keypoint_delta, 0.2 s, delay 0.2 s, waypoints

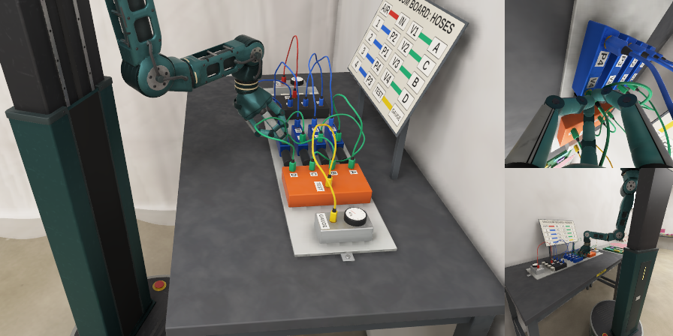R 71 585 1060, 61 79 -11, 77 -62 -14, 2, tips 0 1 144, 12 7 152, -11 6 152. Base. Camera 647, 0 54 84, 100 0 0

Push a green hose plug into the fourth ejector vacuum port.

R501500501501498498494504500t500492504i489494494m510494494 B500500500
